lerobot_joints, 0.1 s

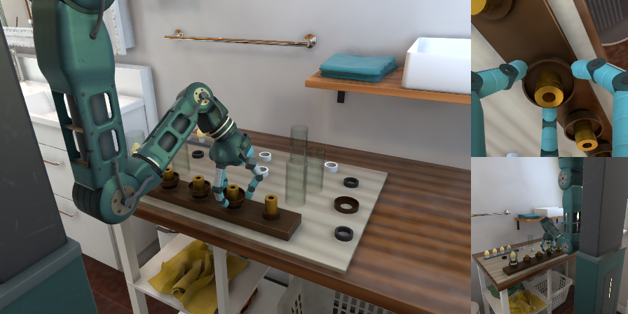R joints 2 -9 128 -33 -94 -133, 345 -68 69, 0 0 -100, -52 85 0, 53, tips 0 -35 152, 30 18 152, -30 17 152. Torso joints 730. Base. Camera -256 -492 528, 74 51 -44, 55 -84 -4
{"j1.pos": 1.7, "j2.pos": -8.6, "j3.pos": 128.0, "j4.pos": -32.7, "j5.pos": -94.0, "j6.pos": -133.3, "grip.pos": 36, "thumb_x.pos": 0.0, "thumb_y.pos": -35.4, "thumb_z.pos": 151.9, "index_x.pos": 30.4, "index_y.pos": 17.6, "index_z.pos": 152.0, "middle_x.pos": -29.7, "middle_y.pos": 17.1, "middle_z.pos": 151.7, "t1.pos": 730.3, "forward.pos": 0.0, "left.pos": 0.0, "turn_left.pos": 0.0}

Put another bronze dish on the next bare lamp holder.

{"j1.pos": 1.7, "j2.pos": -8.7, "j3.pos": 127.6, "j4.pos": -32.7, "j5.pos": -93.5, "j6.pos": -133.0, "grip.pos": 27, "thumb_x.pos": 0.0, "thumb_y.pos": -36.4, "thumb_z.pos": 151.9, "index_x.pos": 31.4, "index_y.pos": 17.6, "index_z.pos": 152.0, "middle_x.pos": -29.7, "middle_y.pos": 17.1, "middle_z.pos": 150.7, "t1.pos": 730.4, "forward.pos": 0.0, "left.pos": 0.0, "turn_left.pos": 0.0}
